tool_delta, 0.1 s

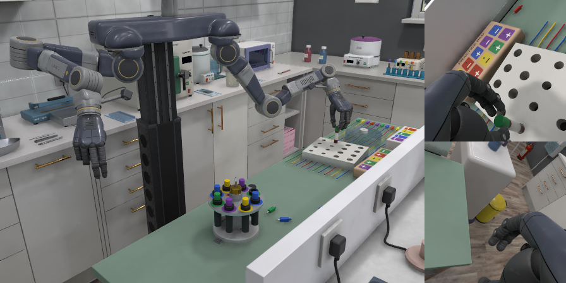R -301 431 895, 0 100 0, 23 0 -97, 45, tips 15 17 124, 24 77 125, 7 77 126, -10 40 66, -21 39 60. L 525 564 1540, 0 100 0, -44 0 90, 22, tips 15 -28 125, 24 -64 126, 7 -65 126, -10 -40 66, -21 -39 60. Base. Camera 677, -1 38 93, 100 2 0

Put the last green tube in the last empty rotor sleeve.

R500500500500500500501t500500500i500500500m500500500r500500500l500500500 L500500508500500500491t500495500i500507500m500506500r500500500l500500500 B500500500
